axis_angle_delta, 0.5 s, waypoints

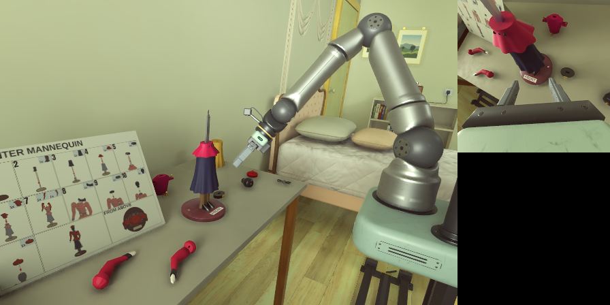R 526 125 175, 46 42 -78, 45 -87 -20, 63. Base. Camera 76 945 487, 49 -82 -29, -85 -53 7

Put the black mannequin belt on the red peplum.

position: 4.2 -4.8 -7.3; rotation: 0.19 -0.35 0.92 21.1
base: 0.0 0.0 0.0
